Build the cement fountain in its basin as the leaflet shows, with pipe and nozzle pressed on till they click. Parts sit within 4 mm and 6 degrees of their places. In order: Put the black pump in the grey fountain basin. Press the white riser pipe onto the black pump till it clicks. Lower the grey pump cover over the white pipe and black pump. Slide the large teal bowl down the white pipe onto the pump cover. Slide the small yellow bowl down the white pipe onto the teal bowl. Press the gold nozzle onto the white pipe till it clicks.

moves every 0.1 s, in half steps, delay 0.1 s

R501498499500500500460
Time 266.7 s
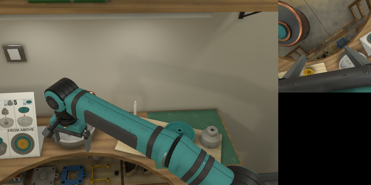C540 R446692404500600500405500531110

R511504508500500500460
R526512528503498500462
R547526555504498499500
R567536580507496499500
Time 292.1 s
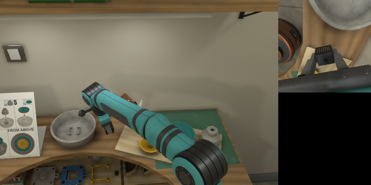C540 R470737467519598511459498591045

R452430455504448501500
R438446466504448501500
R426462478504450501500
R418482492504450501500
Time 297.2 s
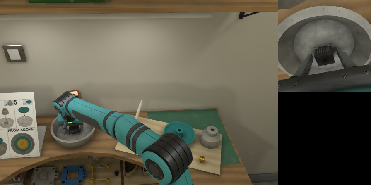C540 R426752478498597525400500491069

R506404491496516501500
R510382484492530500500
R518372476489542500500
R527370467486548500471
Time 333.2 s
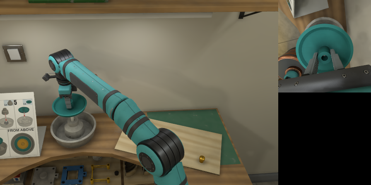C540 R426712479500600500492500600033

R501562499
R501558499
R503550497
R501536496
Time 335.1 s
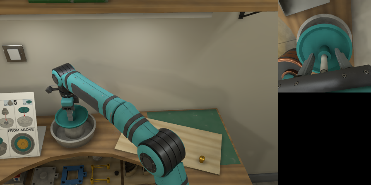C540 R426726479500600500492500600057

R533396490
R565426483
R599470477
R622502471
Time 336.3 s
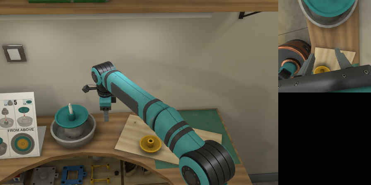C540 R472718468499600500492500600057

R639534469
R639536469
R639538469
R636542469
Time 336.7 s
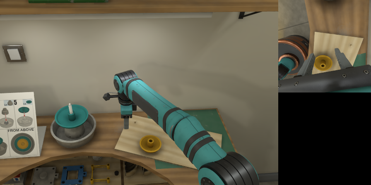C540 R494724463499600500492500600057

R629552470
R613562474
R582566480
R551558489
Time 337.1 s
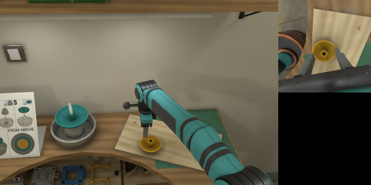C540 R514733459499600500492500600057

R524538493
hold
R503504497501500499500
hold
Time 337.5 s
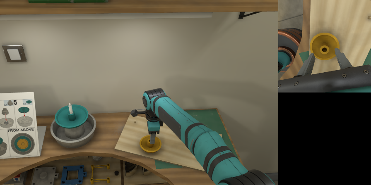C540 R521741457500600500492500600057

hold
hold
hold
R500510497
R499524499
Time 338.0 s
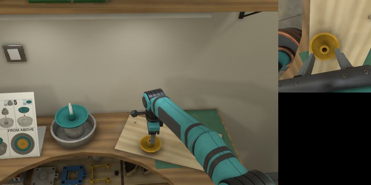C540 R521741457500600500492500600057

R499540499
R499550499
R501546499
R501536499
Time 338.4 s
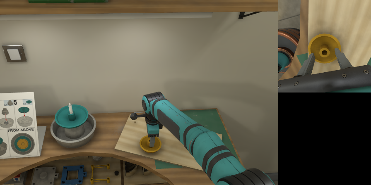C540 R520746457500600500492500600057

R501522499
hold
hold
R501498499500500500460
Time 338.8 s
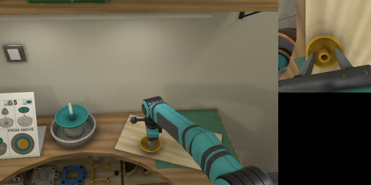C540 R520751457500600500492500600057

R501496499500500500460
R501496499500500500460
R500496497500500500471
hold
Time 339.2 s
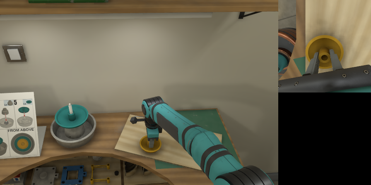C540 R520751457500600500492500600029

hold
R499470499
R494440500
R473406504
R449386509
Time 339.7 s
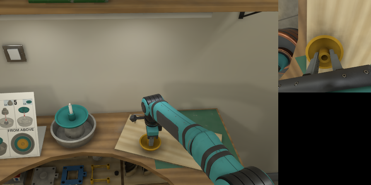C540 R520747457500600500492500600029

R421384514
R402392519
R387408520
R378418523
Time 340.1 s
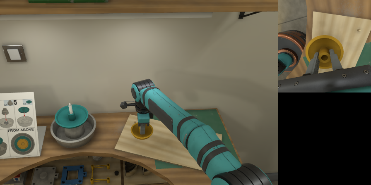C540 R507729460501600500492500600029

R371428524
R367434526
R364438526
R364440526
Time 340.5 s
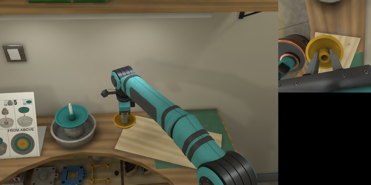C540 R487718465501600500492500600029

R364440526
R366440524
R366442524
R364442526
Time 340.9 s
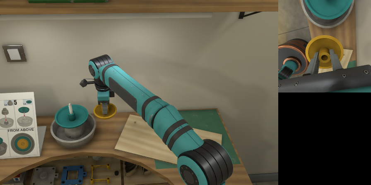C540 R465709470501600500492500600029

R364442526
R364442526
R366448524
R371458524
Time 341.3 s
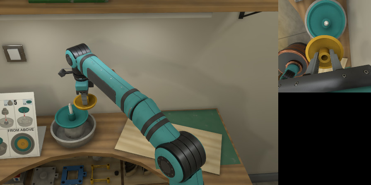C540 R443700475501600500492500600029

R398484517
R432508511
R466516503
hold
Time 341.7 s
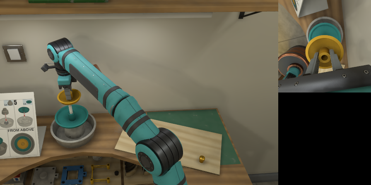C540 R427698478501600500492500600029

hold
hold
R501498499
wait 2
R501512499
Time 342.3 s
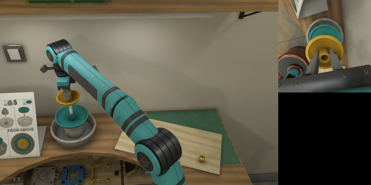C540 R426699479500600500492500600029

R501530499
R503550497
R503562497
R503568497
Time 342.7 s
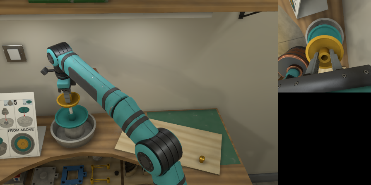C540 R426704479500600500492500600029

R503568497
R503554497
R503538497
R500520497
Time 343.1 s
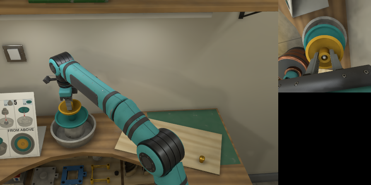C540 R426715479500600500492500600029

hold
hold
hold
R501500499500500500524
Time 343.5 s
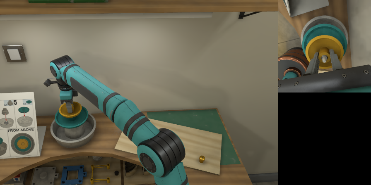C540 R426718479500600500492500600029

hold
hold
hold
hold
hold
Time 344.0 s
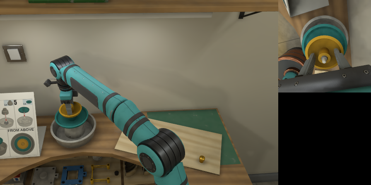C540 R426718479500600500492500600053

R500468497
R503438497
R513398493
R530378490
R557376483
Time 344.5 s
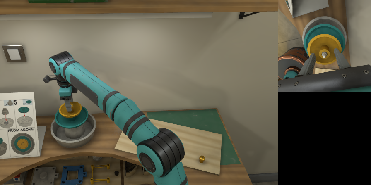C540 R427711479500600500492500600053

R586390476500500500497
R613418469
R631446464
R643472461
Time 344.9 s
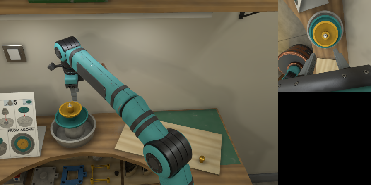C540 R438693476500600500492500600050

R646492461
R647506460
R646516459
R644524460
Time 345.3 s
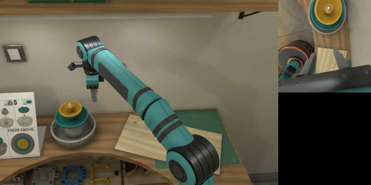C540 R460691470500600500492500600050

R644530460
R643536461
R643540461
R643542461
